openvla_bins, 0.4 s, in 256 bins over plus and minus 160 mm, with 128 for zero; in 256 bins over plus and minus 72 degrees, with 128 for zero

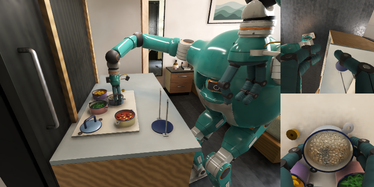R -139 27 801, 2 91 41, 28 39 -88, 89, tips 0 -52 146, 12 53 148, -12 54 148. L 249 10 355, 3 92 40, -97 11 -20, 27, tips 0 23 146, 12 -21 147, -12 -21 147. Base. Camera 1077, -2 -91 -41

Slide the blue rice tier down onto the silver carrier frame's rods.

128 128 128 128 128 128 142 128 141 128 128 119 128 128 121 128 128 128 128 128 128 128 56 128 128 128 128 128 128 128 128 128 128 128 128
